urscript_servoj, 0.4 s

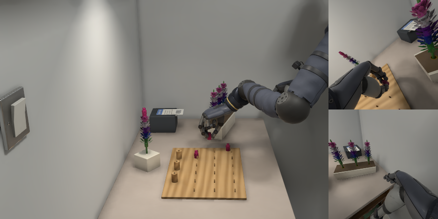R joints -33 18 -24 135 -29 -60 85, 335 -147 104, 34 37 -86, 78 -63 3, 96, tips 15 -12 123, 21 106 124, 4 106 125, -13 107 122, -28 104 102. L joints 30 34 -63 103 -3 -73 77, 533 156 72, 16 3 -99, -97 -20 -17, 7, tips 16 -37 124, 24 -59 125, 6 -58 125, -10 -41 57, -21 -41 52. Torso joints 773. Camera 115 1602 652, 36 -88 -30, -93 -37 -5
servoj([-0.5789, 0.3105, -0.4213, 2.3619, -0.5139, -1.0515, 1.4805]) # right
rq_move(0) # right
set_thumb([0.015, -0.012, 0.123]) # right
set_index([0.021, 0.106, 0.124]) # right
set_middle([0.004, 0.106, 0.125]) # right
set_ring([-0.013, 0.107, 0.122]) # right
set_little([-0.028, 0.104, 0.102]) # right
servoj([0.5300, 0.6016, -1.1002, 1.7974, -0.0487, -1.2821, 1.3439]) # left
rq_move(238) # left
set_thumb([0.016, -0.037, 0.124]) # left
set_index([0.024, -0.059, 0.125]) # left
set_middle([0.006, -0.058, 0.125]) # left
set_ring([-0.010, -0.041, 0.057]) # left
set_little([-0.021, -0.041, 0.052]) # left
set_torso([0.773])

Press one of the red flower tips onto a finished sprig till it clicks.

servoj([0.6474, 0.5639, -1.0961, 1.9896, 0.0774, -1.4706, 1.2170]) # left
rq_move(255) # left
set_thumb([0.017, -0.055, 0.117]) # left
set_index([0.022, -0.050, 0.122]) # left
set_middle([0.006, -0.049, 0.121]) # left
set_ring([-0.011, -0.042, 0.057]) # left
set_little([-0.021, -0.042, 0.051]) # left
